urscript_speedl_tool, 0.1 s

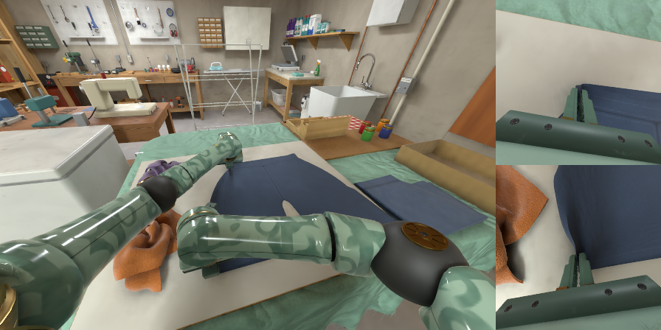R -92 458 216, -8 97 25, 96 1 28, 6. L -90 459 657, -11 81 57, 98 1 18, 6. Base. Head 25 35. Camera 1280, 0 57 82, 100 0 0

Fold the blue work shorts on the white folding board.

speedl(in_tool([0.021, 0.014, -0.053, 0.00, 0.03, 0.07]), a=5) # right
rq_move(255) # right
speedl(in_tool([0.008, 0.004, -0.008, 0.00, 0.00, 0.00]), a=5) # left
rq_move(241) # left
set_base([0.000, 0.000, 0.00])
set_head([0.00, 0.00])
